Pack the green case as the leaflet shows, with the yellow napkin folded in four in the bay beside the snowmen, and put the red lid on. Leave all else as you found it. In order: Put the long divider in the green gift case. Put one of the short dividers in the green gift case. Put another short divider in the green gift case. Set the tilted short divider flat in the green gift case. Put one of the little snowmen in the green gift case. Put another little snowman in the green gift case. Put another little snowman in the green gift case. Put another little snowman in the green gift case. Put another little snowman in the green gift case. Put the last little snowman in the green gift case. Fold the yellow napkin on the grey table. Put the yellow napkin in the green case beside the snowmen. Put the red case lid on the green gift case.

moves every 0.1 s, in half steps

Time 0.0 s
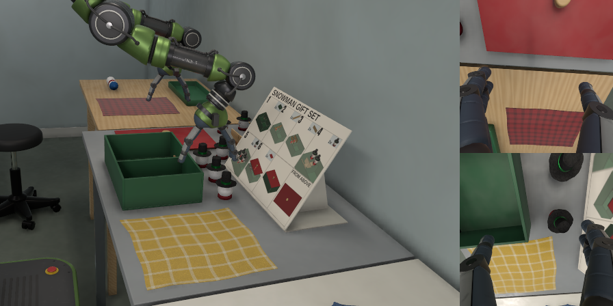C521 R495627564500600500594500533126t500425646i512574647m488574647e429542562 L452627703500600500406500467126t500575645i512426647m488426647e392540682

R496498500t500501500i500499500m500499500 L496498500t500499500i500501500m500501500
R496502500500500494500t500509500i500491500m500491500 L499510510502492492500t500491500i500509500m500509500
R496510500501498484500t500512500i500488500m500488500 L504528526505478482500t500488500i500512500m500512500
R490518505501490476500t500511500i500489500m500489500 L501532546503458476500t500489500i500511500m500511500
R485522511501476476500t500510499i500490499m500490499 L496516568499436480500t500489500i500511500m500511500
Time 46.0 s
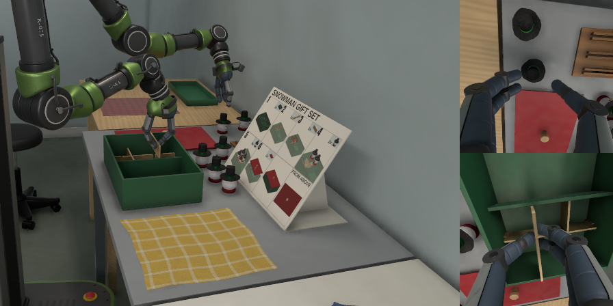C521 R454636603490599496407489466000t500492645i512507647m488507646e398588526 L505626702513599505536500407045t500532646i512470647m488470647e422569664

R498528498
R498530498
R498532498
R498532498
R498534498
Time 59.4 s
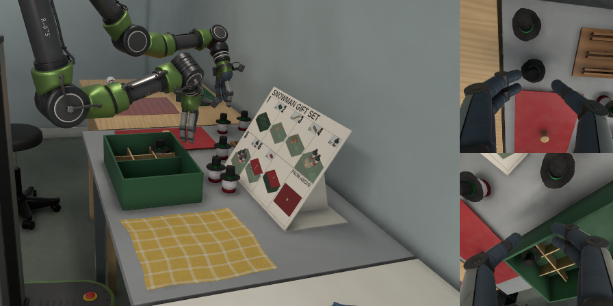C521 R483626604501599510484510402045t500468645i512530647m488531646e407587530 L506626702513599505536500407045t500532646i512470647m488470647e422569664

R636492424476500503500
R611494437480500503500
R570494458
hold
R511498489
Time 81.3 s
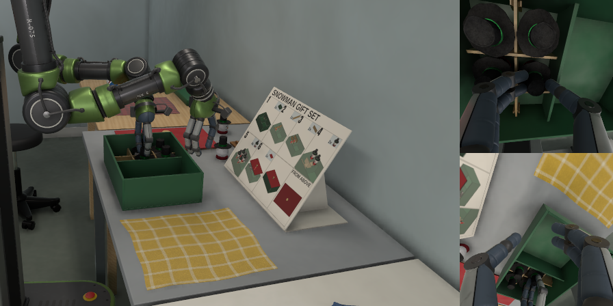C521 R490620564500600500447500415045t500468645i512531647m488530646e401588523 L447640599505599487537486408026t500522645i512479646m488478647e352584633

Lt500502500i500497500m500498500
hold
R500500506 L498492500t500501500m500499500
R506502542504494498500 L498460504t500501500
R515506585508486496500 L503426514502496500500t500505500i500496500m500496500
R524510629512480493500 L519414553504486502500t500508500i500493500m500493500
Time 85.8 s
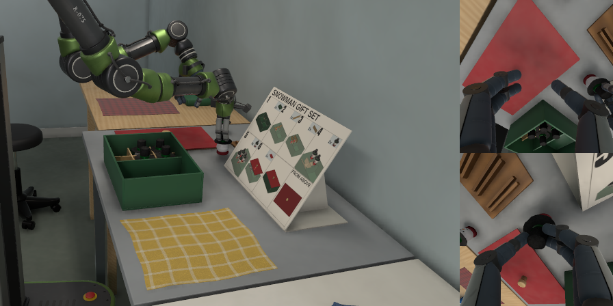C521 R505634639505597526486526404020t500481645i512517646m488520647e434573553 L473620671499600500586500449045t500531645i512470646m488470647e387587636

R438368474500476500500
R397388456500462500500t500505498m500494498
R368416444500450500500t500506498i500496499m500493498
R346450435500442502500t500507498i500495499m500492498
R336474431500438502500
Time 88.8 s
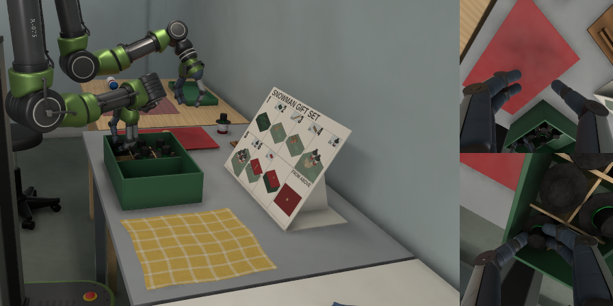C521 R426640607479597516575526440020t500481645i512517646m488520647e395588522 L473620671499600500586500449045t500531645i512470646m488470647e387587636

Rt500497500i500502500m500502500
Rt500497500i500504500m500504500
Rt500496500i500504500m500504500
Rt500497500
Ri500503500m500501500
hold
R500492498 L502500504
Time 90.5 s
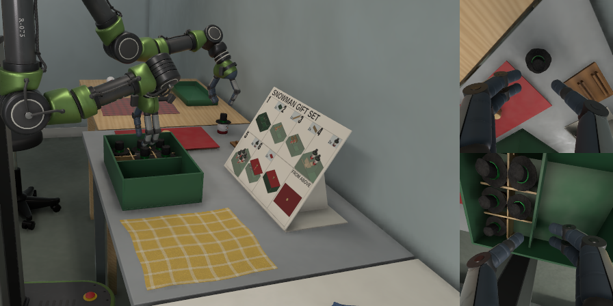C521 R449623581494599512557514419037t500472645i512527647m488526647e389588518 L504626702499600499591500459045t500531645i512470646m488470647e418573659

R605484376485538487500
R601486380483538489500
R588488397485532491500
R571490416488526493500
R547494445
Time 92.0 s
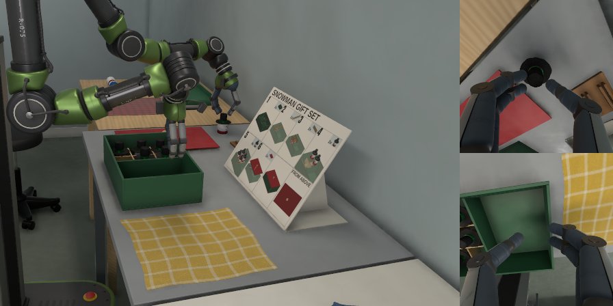C521 R472621556503600502533500406037t500472645i512527647m488526647e394588521 L505637703500600500591500459025t500521645i512479647m488480647e419573660

Lt500498500i500501500m500502500
Lt500495499i500503499m500504499
Lt500493497i500505498m500505498
Lt500492497i500507498m500507498
Lt500492497i500507498m500507498
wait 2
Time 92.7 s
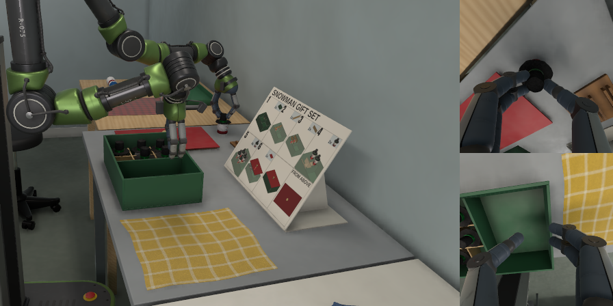C521 R472621556503600502533500406037t500472645i512527647m488526647e394588521 L505640703500600500591500459018t500518645i512482646m488483647e419573660

L498460498t500495499i500504499m500504499
L496422494500502500500
L485384477500508500500
L467370452500516500500
L445384417500526500500t500494498i500505499m500505498
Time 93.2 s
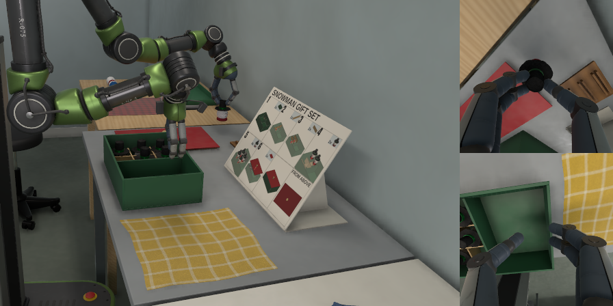C521 R472621556503600501533500406037t500472645i512527647m488526647e394588521 L503623699500600501589500455019t500518645i512481646m488483647e417574658

L427410390500536502500t500493498i500506499m500506498
L414444371500542502500t500492497i500507498m500507497
L408468361498546502500
L403486355498548502500m500506498
L403494353498550502500
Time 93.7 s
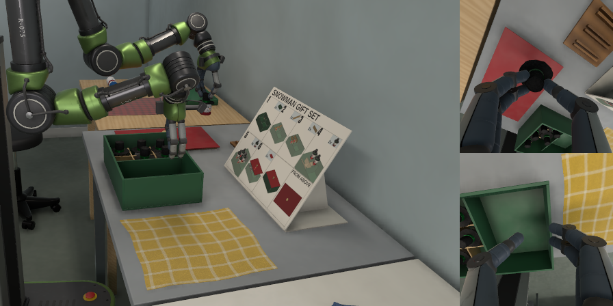C521 R472621556503600502533500406037t500472645i512527647m488526647e394588521 L486614674500600501573500432018t500518645i512482647m488483646e403583646

L403498353498550502500
L403500353498550502500
L403500355498550502500
L403500353498550500500
L403500355498550500500
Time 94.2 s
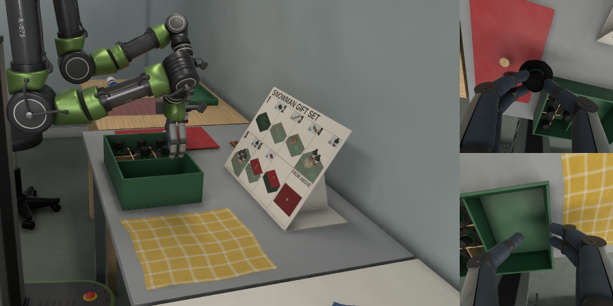C521 R472621556503600502533500406037t500472645i512527647m488526647e394588521 L468614646500600501547501412018t500518645i512482647m488483646e386587634

R498498500 L401500353498548500500
L403500355498548502500
L401500355498548502500
L403500355498550502500
L403502355498550500500
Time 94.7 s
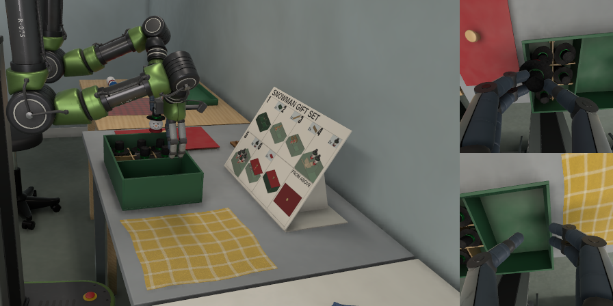C521 R472620556503600502533500406037t500472645i512527647m488526647e394588521 L449614618500600501516501401018t500518645i512482647m488483646e367587629

L403502355498550500500
L406502361498548500500
L417500379498540502500
L432500402498532502500
L456500436498522502500
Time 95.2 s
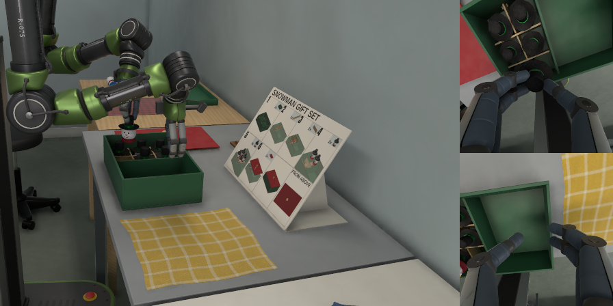C521 R472620556503600502533500406037t500472645i512527647m488526647e394588521 L433614594500600502488502401018t500518645i512482647m488483646e358586636

L476500465
L489500487
hold
L496500498498500500500
hold
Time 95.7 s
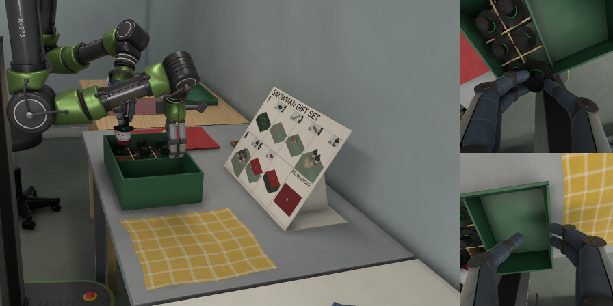C521 R472620556503600502533500406037t500472645i512527647m488526647e394588521 L431614592500600501484501401018t500518645i512482647m488483646e358586637

L498504500
L496526502498498498500
L494552502
L494578502498498498500
L496592502
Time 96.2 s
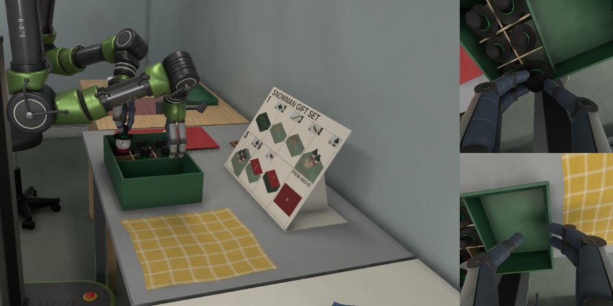C521 R472620556503600502533500406037t500472645i512527647m488526647e394588521 L431622592500600500485500401018t500518645i512482647m488483646e355585638

L496594500
L498588500
L498572500
L498554500t500495498i500505498m500505498
L498532500t500498499i500502499m500502499
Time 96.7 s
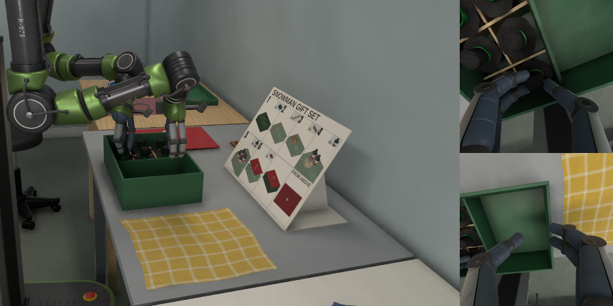C521 R472620556503600502533500406037t500472645i512527647m488526647e394588521 L431637592500600499485499401019t500518645i512482646m488483646e352584639

L498516500t500501500i500499500m500499500
Lt500502500i500498500m500498500
Lt500503500i500496500m500496500
Lt500504500i500495500m500495500
Li500497500m500496500
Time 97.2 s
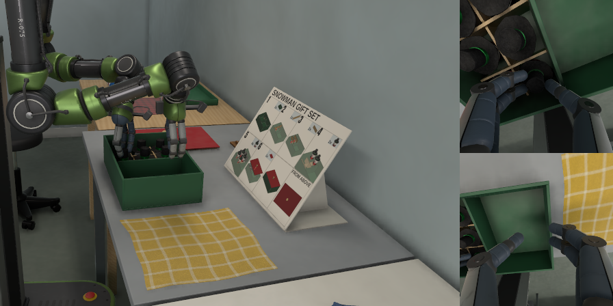C521 R472620556503600502533500406037t500472645i512527647m488526647e394588521 L431639592500600499485499401027t500522645i512478646m488479646e352584639

Lm500497500
hold
Lt500501500
hold
L498500500
hold
L496500502
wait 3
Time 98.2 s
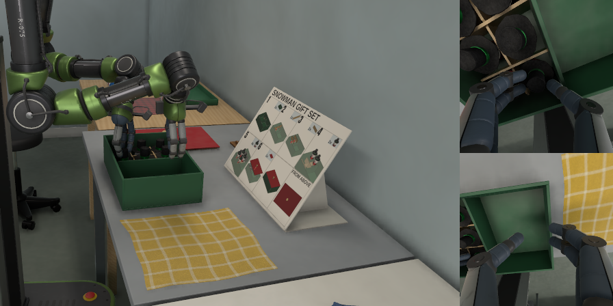C521 R472620556503600502533500406037t500472645i512527647m488526647e394588521 L431639592500600499485499401030t500524645i512477646m488477646e352584639

hold
L500464500
L508430504500496500500
L543410516500484500500
L580416531500470500500t500504500i500496500m500496500
L617442547500458500500
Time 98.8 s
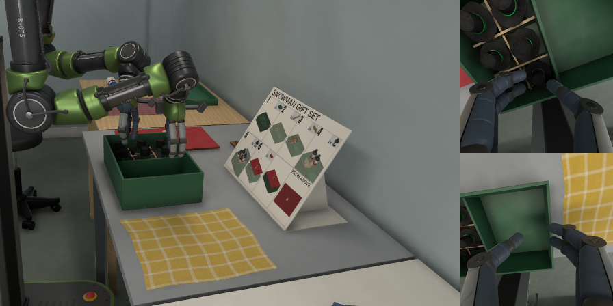C521 R471620556503600502533500406037t500472645i512527647m488526647e394588521 L436628594501600499492499400031t500525645i512476646m488476646e355585637

R496502504500498500500 L637468556500450500500
R488508531498488502500 L648488561500446502500
R478514563498476502500 L652496563500444500500
R468522596498464504500 L654498563502444500500
R461526614498456504500 L654498563502442498500
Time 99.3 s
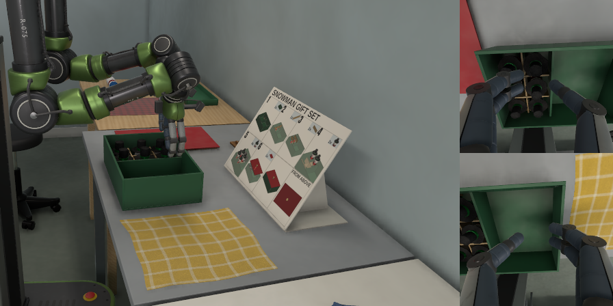C521 R469622563502600501542500409037t500472645i512527647m488526647e396588521 L464624605500600499527499404038t500528645i512473647m488473647e376588630

R462524608498458504500 L654498561502442500500
R469520590498466502500 L654498561500442498500
R479512557500478502500 L652504561500444498500
R488506529 L644510558500448498500
L613526546502458498500
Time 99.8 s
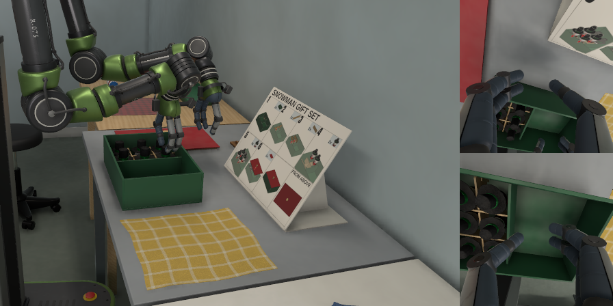C521 R464626579500600500560500420037t500472645i512527647m488526647e400588524 L495625617500600499561499421038t500528645i512473647m488473647e399585630

L578538530502470498500
R498500500500500500500 L541534516
L516522507
hold
L500502500
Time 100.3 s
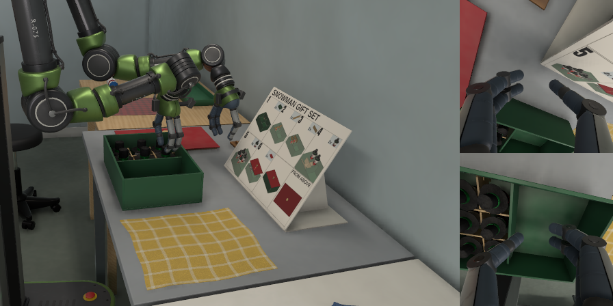C521 R464626580500600500561500421037t500472645i512527647m488526647e400588524 L505630621500600499571499430038t500528645i512473647m488473647e406583631

R498498498
hold
hold
hold
B500497496
B502489485
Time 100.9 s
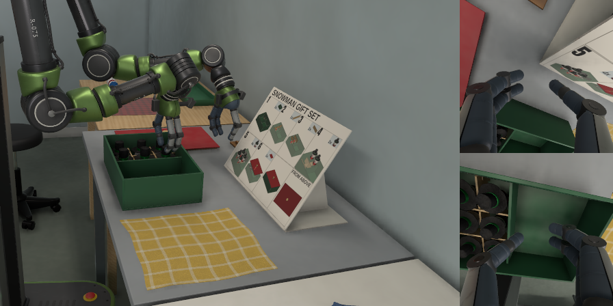C521 R464626578500600500560500420037t500472645i512527647m488526647e400588524 L506630620501600499570499429038t500528645i512473647m488473647e407583631

B503476469
B504464453
B505454440
B506447432
B505444428
